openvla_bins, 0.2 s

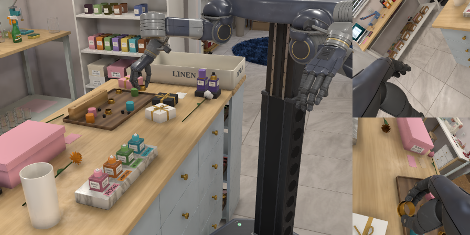R -153 -141 1755, 1 92 40, -85 22 -48, 23, tips 15 27 124, 24 65 125, 7 64 125, -10 42 57, -22 42 51. L 362 -50 1041, 3 91 41, 75 -29 59, 96, tips 15 12 123, 21 -106 124, 4 -106 125, -13 -107 122, -28 -104 102. Base. Camera 737, -3 -91 -40

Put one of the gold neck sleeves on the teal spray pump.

128 146 87 127 124 126 21 128 128 128 128 128 128 128 128 128 128 128 128 128 128 128 128 128 128 128 128 128 255 128 128 128 128 128 128 128 128 128 128 128 128 128 128 128 128 128 128
